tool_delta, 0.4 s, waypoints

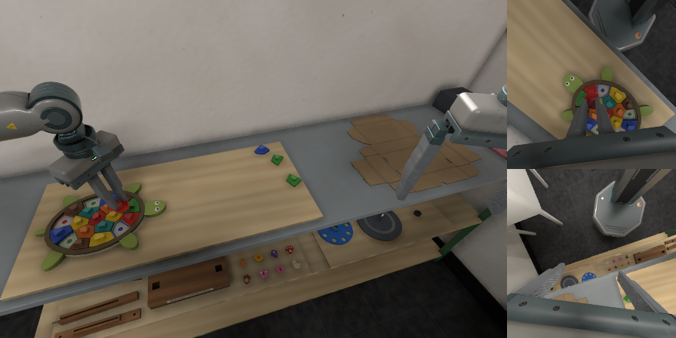R 315 310 247, 0 100 0, -98 0 20, 128. L -338 481 373, 1 100 0, -39 1 -92, 18. Base. Camera 573, 0 71 71, 100 0 0

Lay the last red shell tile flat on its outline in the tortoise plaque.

R500500500 L380565509499499427482 B500500500
